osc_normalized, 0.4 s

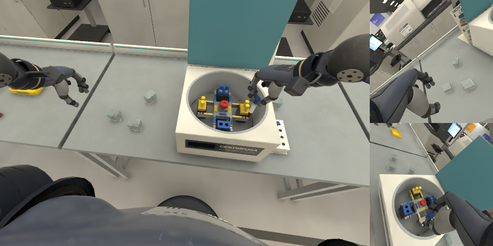R 459 -133 306, -1 -1 -100, 74 68 -1, 8, tips 15 35 124, 23 58 125, 6 59 125, -10 43 56, -22 42 51. L 380 420 279, 0 0 -100, -99 -15 0, 44, tips 15 -17 124, 24 -76 126, 7 -76 125, -10 -40 66, -21 -39 59. Base. Camera 117 14 665, 51 11 -85, 21 -98 0

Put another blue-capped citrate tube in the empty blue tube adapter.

[-0.005, 0.425, -0.236, 0.001, -0.003, -0.223, 1.00, 0.004, 0.010, 0.002, 0.000, 0.000, 0.000, 0.000, 0.000, 0.000, 0.000, 0.000, 0.000, 0.000, 0.000, 0.000, 0.000, 0.000, 0.000, 0.000, 0.000, 0.000, 0.10, 0.000, 0.000, 0.000, 0.000, 0.000, 0.000, 0.000, 0.000, 0.000, 0.000, 0.000, 0.000, 0.000, 0.000, 0.000, 0.000, 0.000, 0.000]
